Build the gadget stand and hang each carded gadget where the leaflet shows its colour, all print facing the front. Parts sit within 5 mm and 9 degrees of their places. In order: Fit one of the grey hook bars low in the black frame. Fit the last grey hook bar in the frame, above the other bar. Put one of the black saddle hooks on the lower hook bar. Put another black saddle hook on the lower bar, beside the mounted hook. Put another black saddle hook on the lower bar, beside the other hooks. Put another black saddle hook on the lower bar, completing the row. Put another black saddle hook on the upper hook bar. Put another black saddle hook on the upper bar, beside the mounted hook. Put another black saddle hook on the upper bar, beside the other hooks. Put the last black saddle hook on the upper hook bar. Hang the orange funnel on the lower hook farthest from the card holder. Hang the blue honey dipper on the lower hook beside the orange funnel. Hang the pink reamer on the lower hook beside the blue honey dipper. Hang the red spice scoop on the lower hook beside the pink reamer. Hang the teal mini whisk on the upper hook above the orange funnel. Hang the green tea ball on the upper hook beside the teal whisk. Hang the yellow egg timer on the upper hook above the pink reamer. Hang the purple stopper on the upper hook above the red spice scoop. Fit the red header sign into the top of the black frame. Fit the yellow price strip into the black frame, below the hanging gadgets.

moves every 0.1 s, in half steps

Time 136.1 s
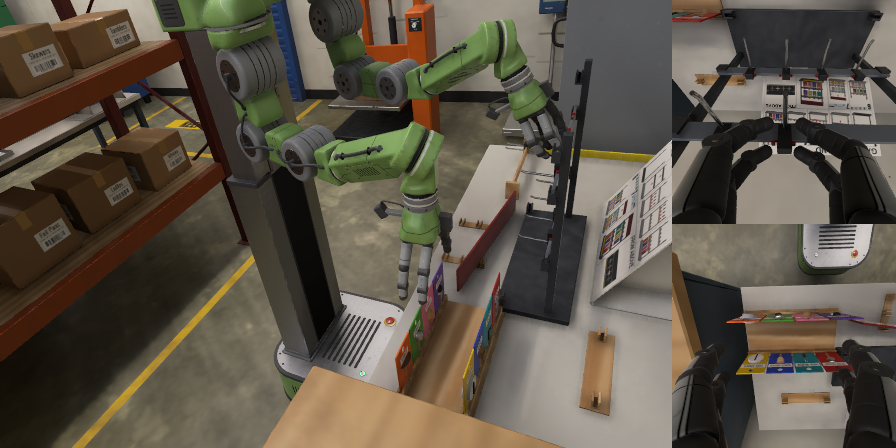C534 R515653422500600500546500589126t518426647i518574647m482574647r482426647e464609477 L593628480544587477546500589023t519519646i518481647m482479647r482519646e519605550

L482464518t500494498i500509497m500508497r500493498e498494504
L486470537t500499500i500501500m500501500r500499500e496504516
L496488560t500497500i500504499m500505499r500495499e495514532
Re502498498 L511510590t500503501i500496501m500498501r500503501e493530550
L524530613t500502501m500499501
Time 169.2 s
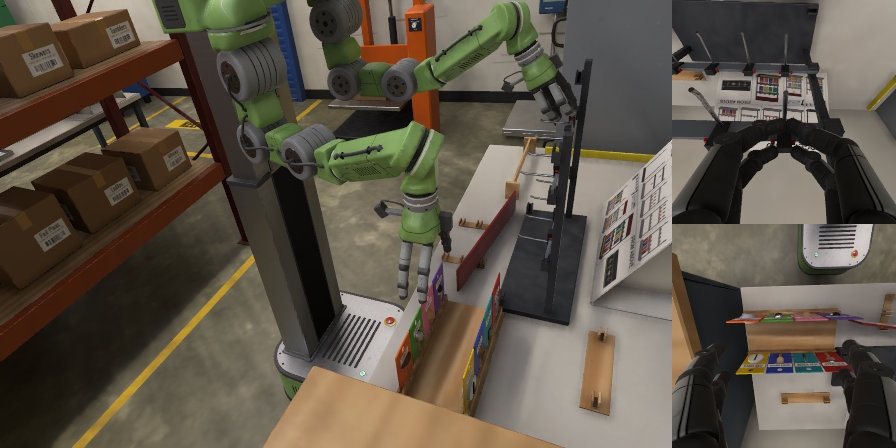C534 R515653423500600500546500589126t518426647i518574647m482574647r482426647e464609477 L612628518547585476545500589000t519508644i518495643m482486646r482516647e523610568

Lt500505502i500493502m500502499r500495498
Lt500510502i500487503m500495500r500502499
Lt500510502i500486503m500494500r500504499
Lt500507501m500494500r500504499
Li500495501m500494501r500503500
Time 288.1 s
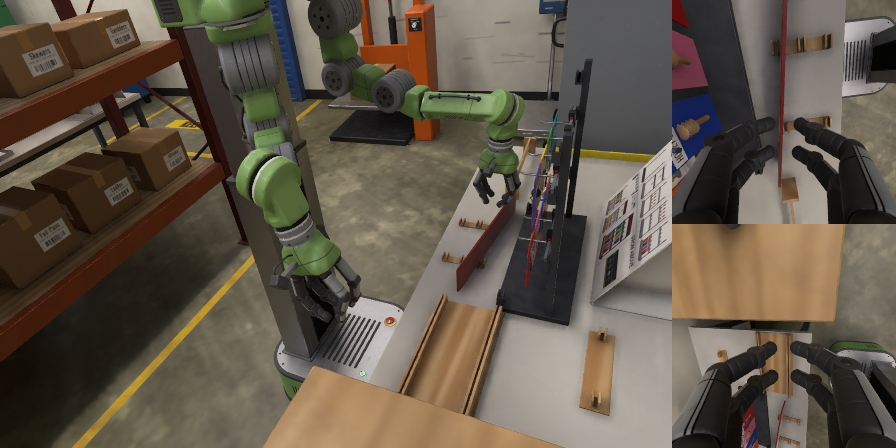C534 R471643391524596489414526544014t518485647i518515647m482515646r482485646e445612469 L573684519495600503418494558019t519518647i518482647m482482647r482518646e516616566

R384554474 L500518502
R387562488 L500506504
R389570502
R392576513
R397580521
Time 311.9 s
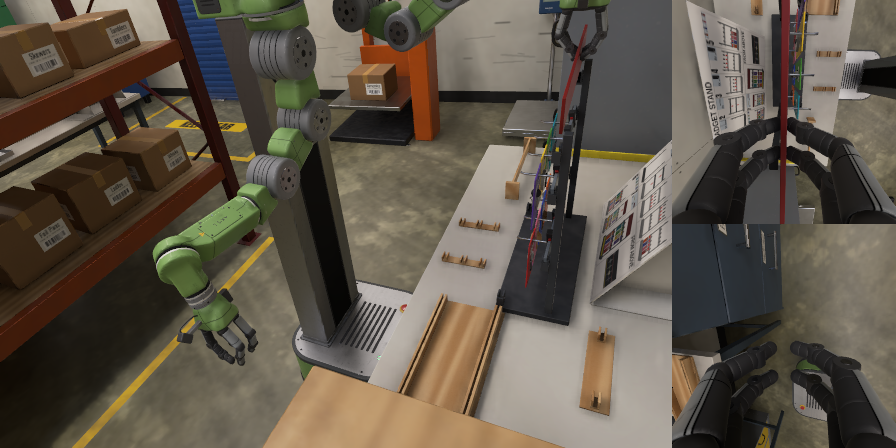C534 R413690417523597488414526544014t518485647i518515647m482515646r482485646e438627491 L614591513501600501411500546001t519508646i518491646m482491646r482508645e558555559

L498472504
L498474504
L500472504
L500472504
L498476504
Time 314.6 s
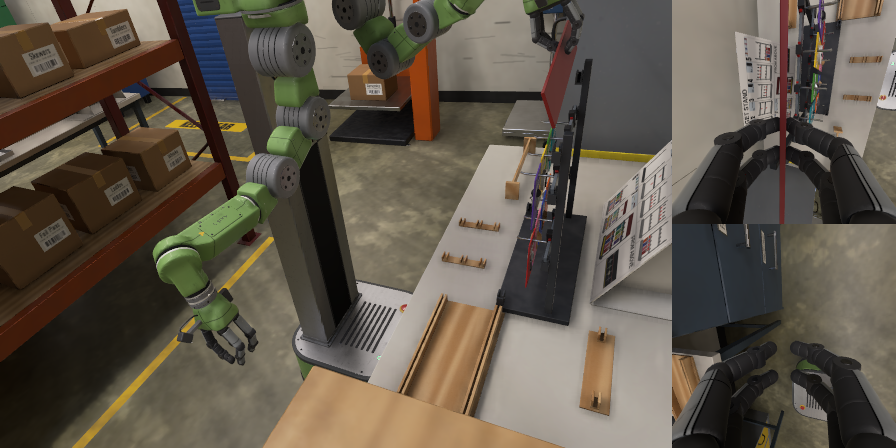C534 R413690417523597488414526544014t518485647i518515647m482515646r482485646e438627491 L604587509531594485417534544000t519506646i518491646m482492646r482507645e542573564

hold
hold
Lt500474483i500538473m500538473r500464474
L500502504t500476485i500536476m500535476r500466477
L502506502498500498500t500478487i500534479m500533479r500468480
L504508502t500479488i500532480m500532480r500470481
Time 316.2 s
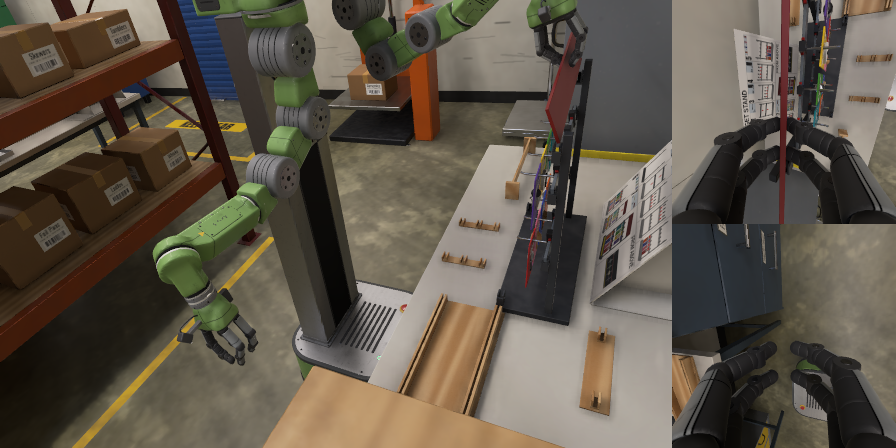C534 R413690417523597488414526544014t518485647i518515647m482515646r482485646e438627491 L607594508533593485417536543000t519507646i518491646m482492646r482507645e542579563

L502508502
L500508502
L500508502
L500510504
L498510504
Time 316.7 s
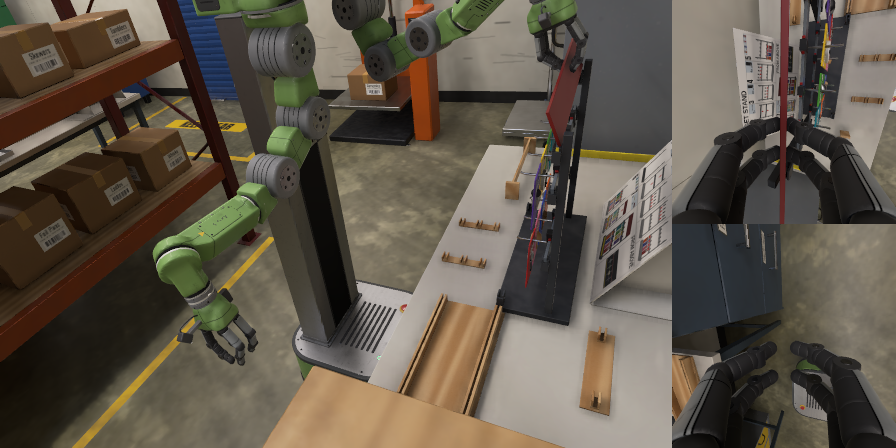C534 R413690417523597488414526544014t518485647i518515647m482515646r482485646e438627491 L607597508533593484418537543000t519507646i518491646m482492646r482507645e542582564

L497508506500500500500
L500506504505500507500
L504504500508500517500
L508502497510500521500
L510502497510500519500
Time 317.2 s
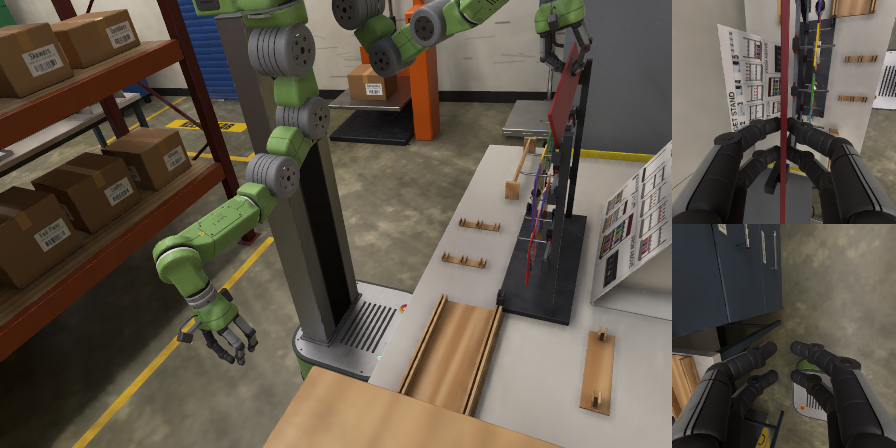C534 R413690417523597488414526544014t518485647i518515647m482515646r482485646e438627491 L608598507522597490414524545000t519507646i518491646m482492646r482507645e546576562

L510500499510500519500
Re500502500 L512500501510500519500e532456481
L512502501510500517500
L510504501508500515500
Re500502498 L506506503507500513500e524480486
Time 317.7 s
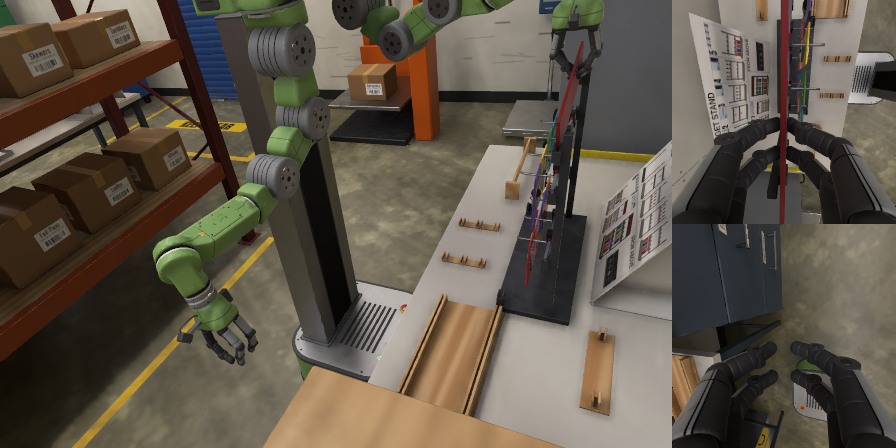C534 R413690417523597488414526544014t518485647i518515647m482515646r482485646e438627491 L611599507505600499412505546000t519507646i518491646m482492646r482507645e553563558

L502506502
L500510502
L498516502
L498520502
L502500502500500500500t500482490i500528484m500528484
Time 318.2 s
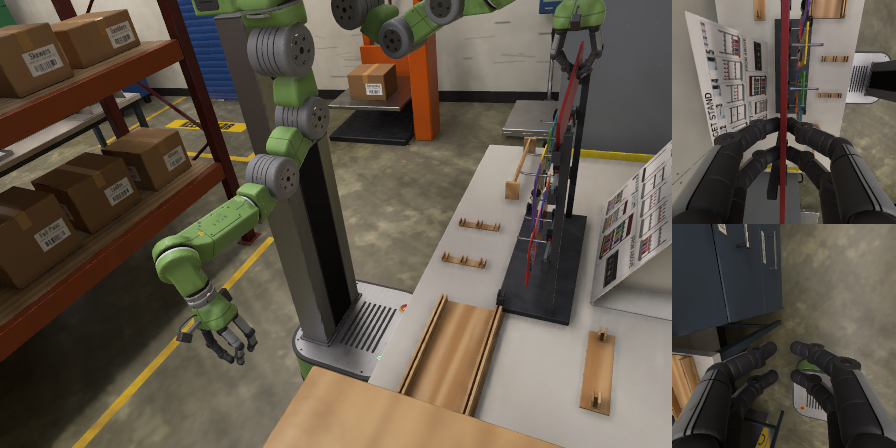C534 R413690417523596488414526544014t518485647i518515647m482515646r482485646e438627491 L611599507504600499412504546000t519507646i518491646m482492646r482507645e555563556

hold
hold
L498500504
hold
hold
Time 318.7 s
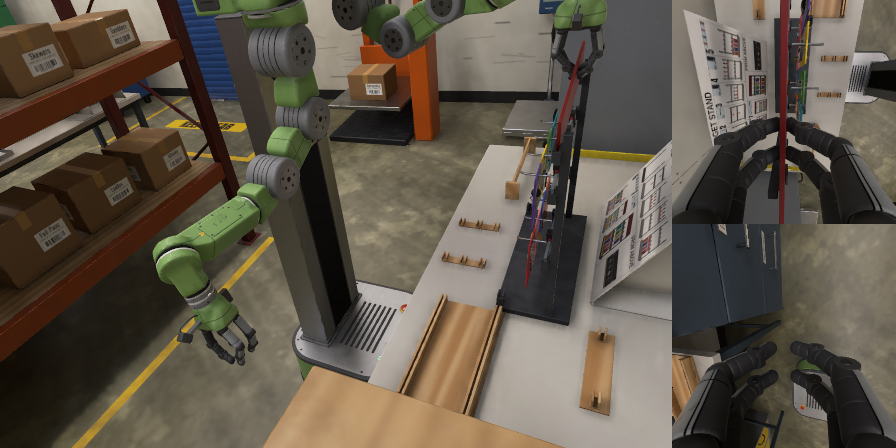C534 R413690417523597488414526544014t518485647i518515647m482515646r482485646e438627491 L611599507504600500411504546000t519507646i518491646m482492646r482507645e555562556

Lt500483491i500527485m500526485r500475486
L498500500t500485492i500524487m500523487r500478488
L496500498t500486493i500522489m500521489r500480489
L494502497t500487494i500521490m500520490r500481490
L496504500t500488494i500520490m500519491r500482491
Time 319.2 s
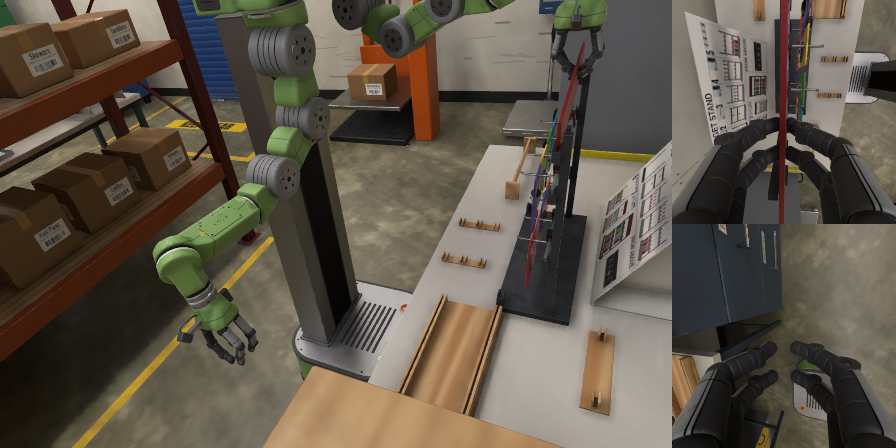C534 R413690417523597488414526544014t518485647i518515647m482515646r482485646e438627491 L611599506504600500411504546000t519507646i518491646m482491646r482507645e555562556

L498506502i500519491r500483492
L500508504t500489495i500518491m500518492
L500512504r500484492
L501516506m500517492
L501518506i500518492
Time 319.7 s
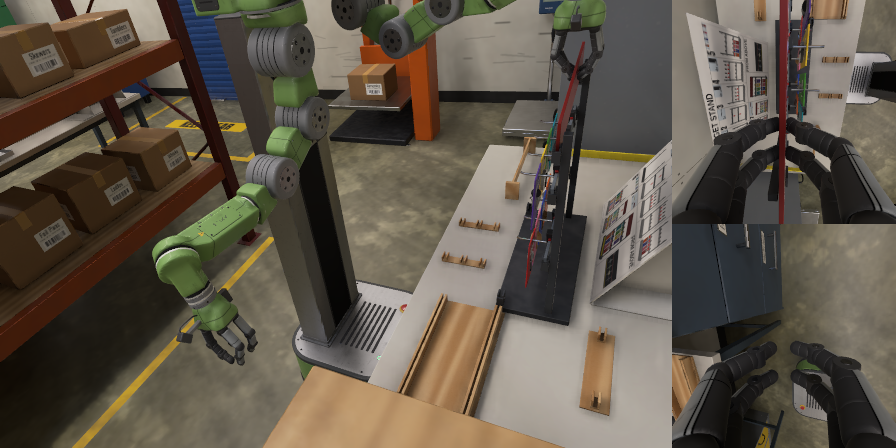C534 R413690417523596488414526544014t518485647i518515647m482515646r482485646e438627491 L611600506505600499412505546000t519507646i518491646m482491646r482507645e555563556

L500522504t500490495r500485493
L502526504i500517492
L502500504500500500500t500489495
L502500504502500502500
hold
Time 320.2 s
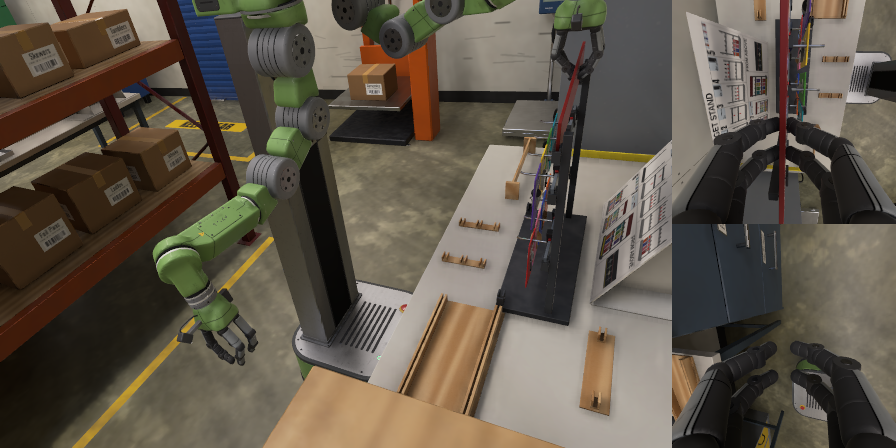C534 R413690417523597488414526544014t518485647i518515647m482515646r482485646e438627491 L611599506505600500412504546001t519507646i518491646m482491646r482508645e555562556

hold
hold
hold
L499502506
L501502508
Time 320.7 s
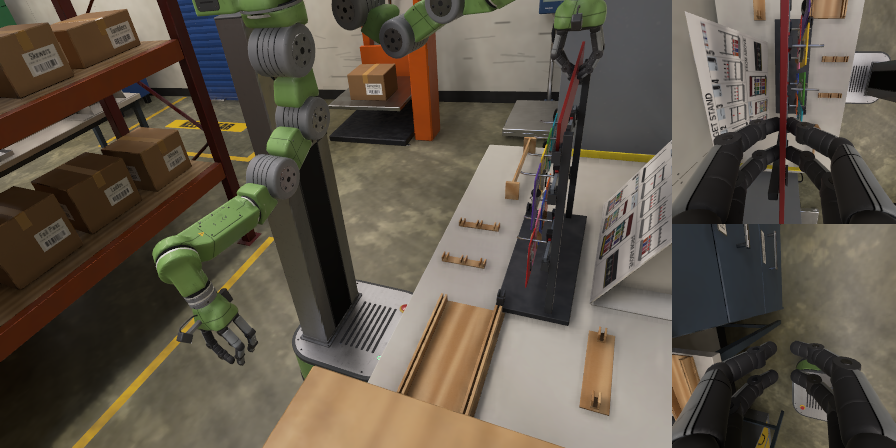C534 R413690417523596488414526544014t518485647i518515647m482515646r482485646e438627491 L611599506504600500412504546001t519507646i518491646m482491646r482508645e555562556

L503500510
L503500512e506510501
Re500502498 L503502512e506514501
L501504510e504508500
L499506506e502508500
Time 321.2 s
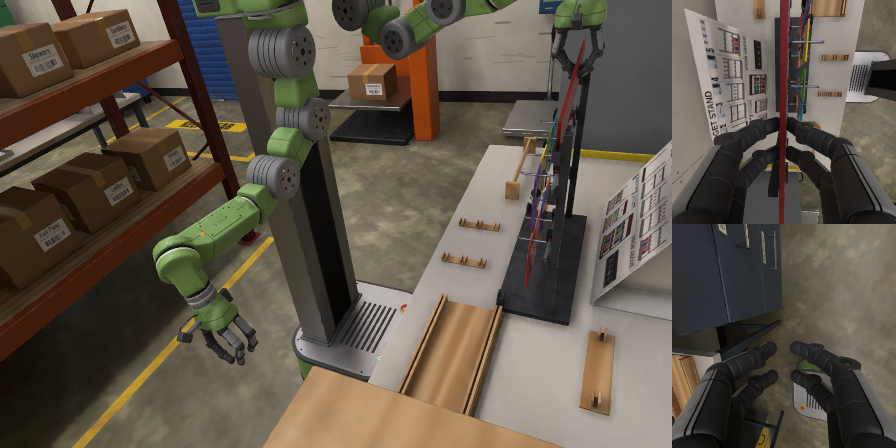C534 R413690417523597488414526544014t518485647i518515647m482515646r482485646e438627491 L612599508504600500412504546001t519507646i518491646m482491646r482508645e555564557

L498510502
L498512500
L498514500
L498518500
L498520500
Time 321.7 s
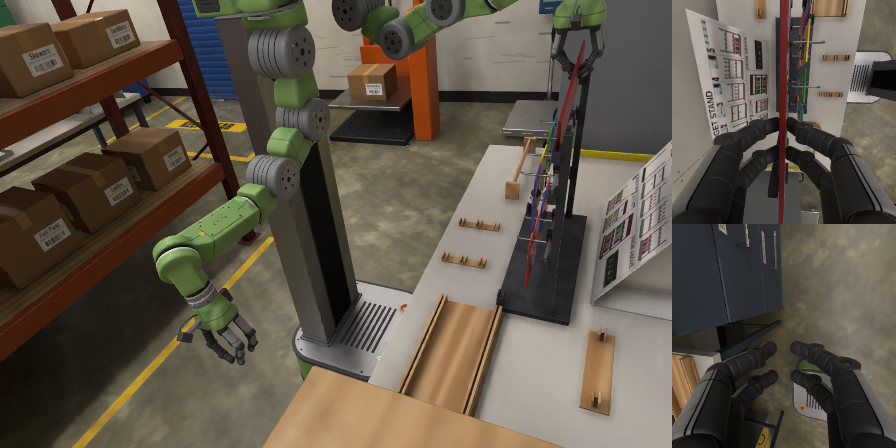C534 R413690417523596488414526544014t518485647i518515647m482515646r482485646e438628491 L611600507505600499412505546000t519507646i518491646m482491646r482507645e555564556

L498524500
L500500500500500500500
L500500500500500502500
L500502500
hold
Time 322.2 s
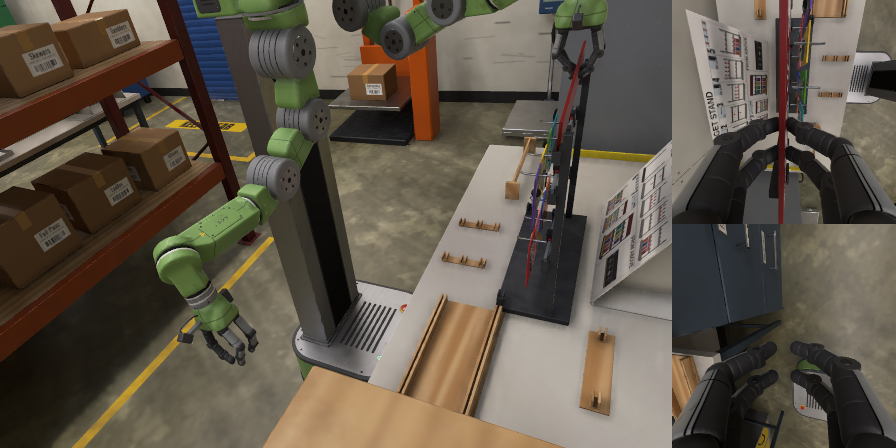C534 R413690417523597488414526544014t518485647i518515647m482515646r482485646e438628490 L612599507505600500411504546001t519507646i518491646m482491646r482508645e555564556

L496502504500500500500
hold
L498500502
L499492506
L503486512
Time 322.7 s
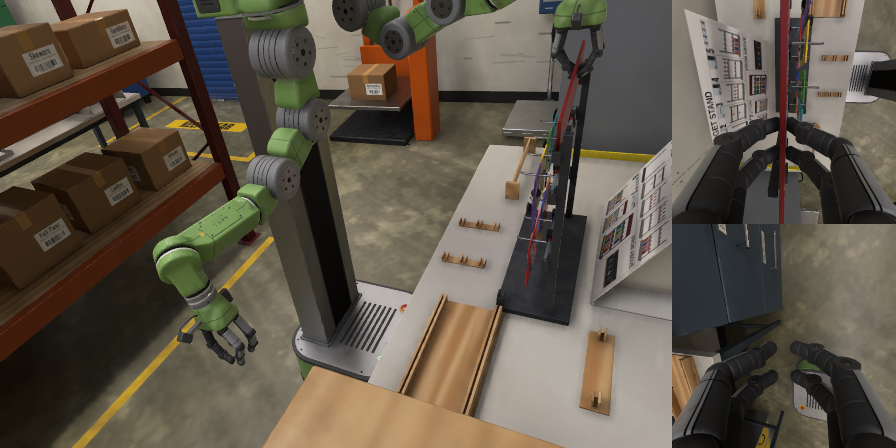C534 R413690417523597488414526544014t518485647i518515647m482515646r482485646e438628491 L611599507505600500412504546001t519507646i518491646m482491646r482508645e555563557

L508486519
L509492525
L509494529
L507492525500500502500
L505484515
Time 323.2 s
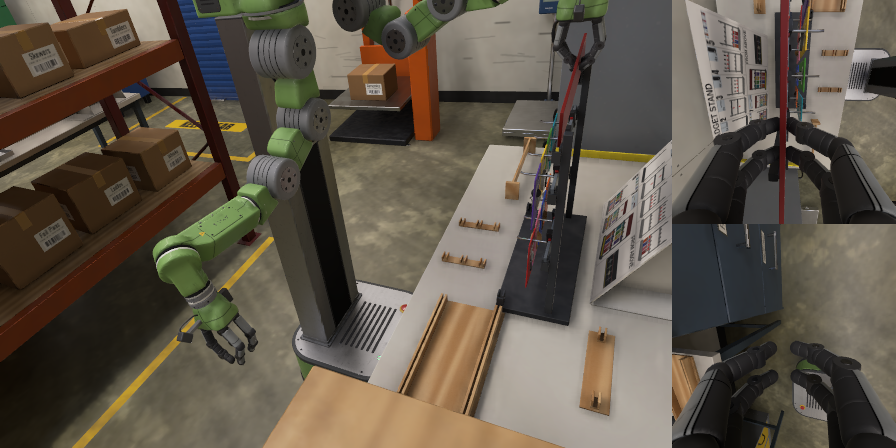C534 R413690417523597488414526544014t518485647i518515647m482515646r482485646e438628491 L614597513504600500411504546001t519507646i518491646m482491646r482508645e556562559

L501476508
L498470504
L498470504e504486496
L498472504
L500472504
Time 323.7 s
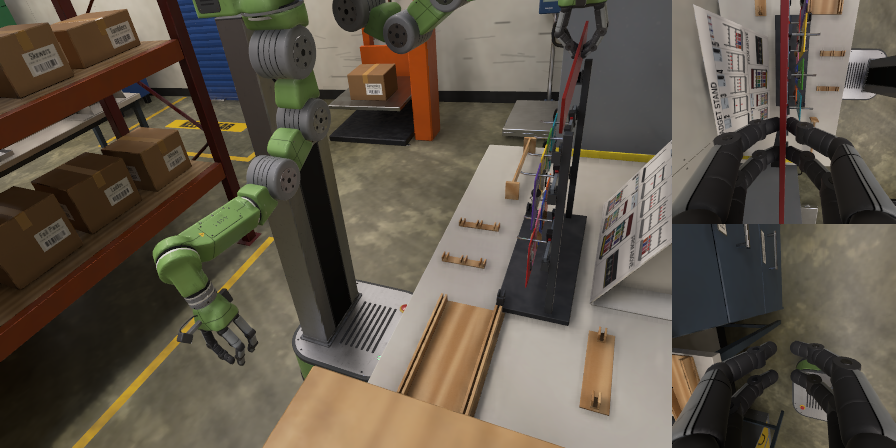C534 R413690417523597488414526544014t518485647i518515647m482515646r482485646e438628491 L614590513504600500411504546001t519507646i518491646m482491646r482508645e557557559

L500472504
L498472504
L498474504
L498476504
hold
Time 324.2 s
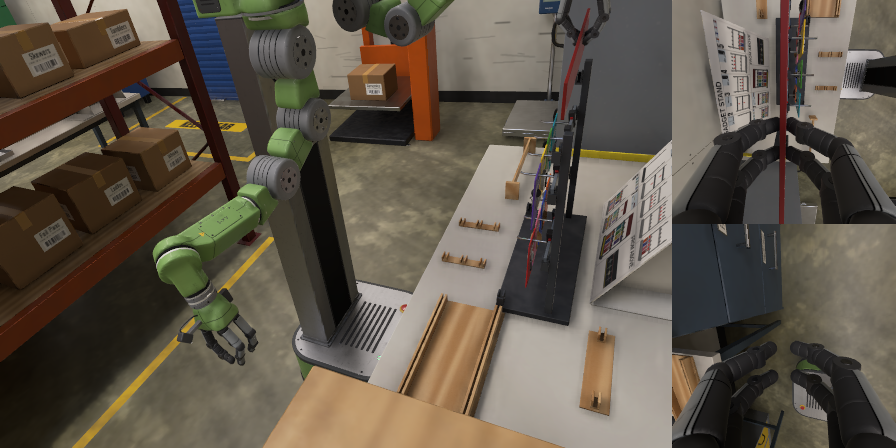C534 R413690417523597488414526544014t518485647i518515647m482515646r482485646e438628491 L614583513504600500411504546001t519507646i518491646m482491646r482508645e557550559

L498494504
Lm500516493
hold
hold
L489504509493500487500t500486493i500521490m500520490r500481491
L478508514486500476500t500477487i500533480m500532480r500469481
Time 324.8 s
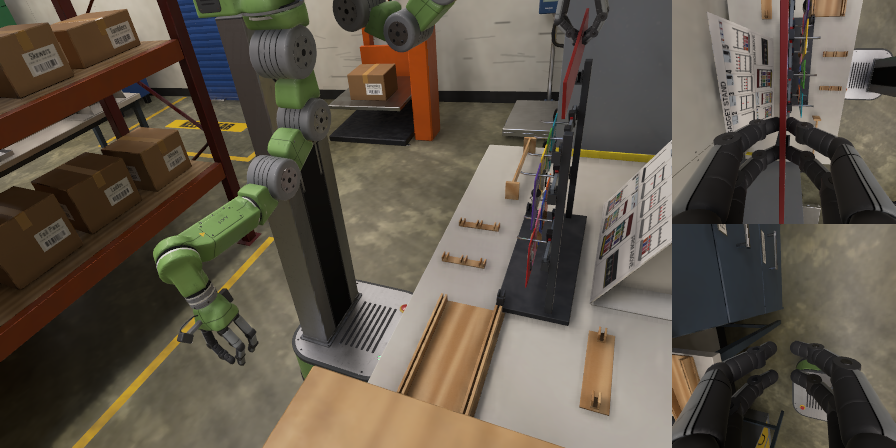C534 R413690417523597488414526544014t518485647i518515647m482515646r482485646e438628491 L613584513510599497412511546000t519507646i518491646m482491646r482507645e555552560

L472510517483500472500t500472481i500540471m500540471r500462472
L470508517485500472500t500471481i500540471r500462472
L470510513487500474500
L473508505488500479500t500472482
L479504492493500487500e474532501
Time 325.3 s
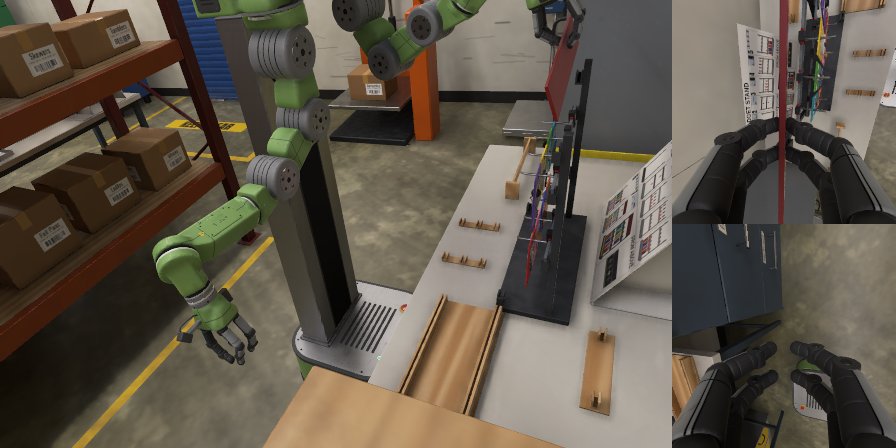C534 R413690417523596488414526544014t518485647i518515647m482515646r482485646e438628491 L607586515533593484418537543000t519506646i518491646m482492646r482507645e544576566

Re500500498 L484502478e483496494
L487500474e489486489
Re500502500 L486498478e493488489
L491498491e495496493
Le498500496
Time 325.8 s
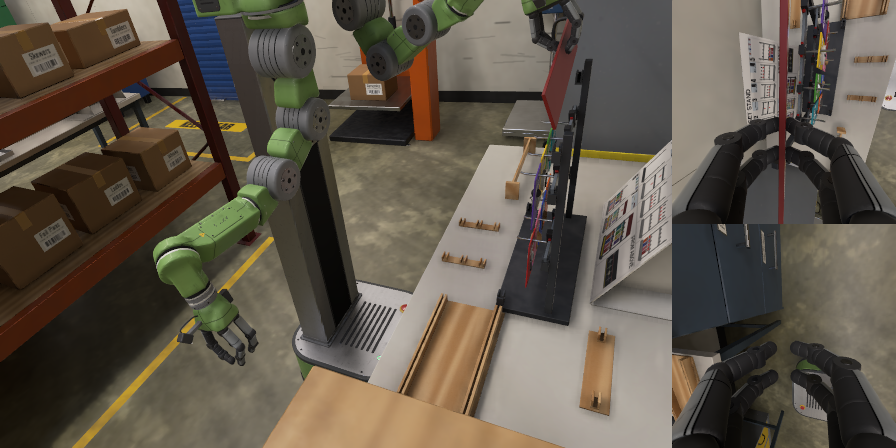C534 R413690417523597488414526544014t518485647i518515647m482515646r482485646e438628491 L604586509534593484418537543000t519506646i518491646m482492646r482507645e541575564

hold
hold
hold
hold
L498498502
hold
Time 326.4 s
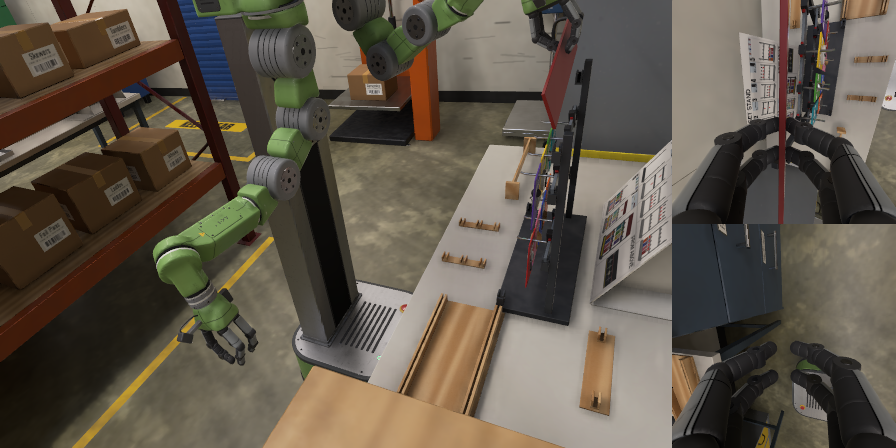C534 R413690417523597488414526544014t518485647i518515647m482515646r482485646e438628491 L604586509534593484418537543000t519506646i518491646m482492646r482507645e541575564

hold
hold
L500500504t500475484i500537474m500537475r500465476
L502504502t500477486i500535477m500534478r500468479
L502508500498502500500t500479488i500532480m500532481r500470482
L502508498m500531481r500471482
